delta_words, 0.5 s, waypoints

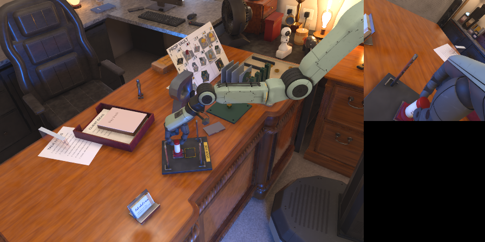R -94 886 905, -5 100 1, -100 -5 -6, 9, tips 20 37 149, 21 75 149, 9 54 76, -14 52 67. Base. Camera 983, -5 65 76, 100 8 0

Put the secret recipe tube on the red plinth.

R right 0 tipaway 0 open 4t500496500i499504500m500500500r500500500 B500500500
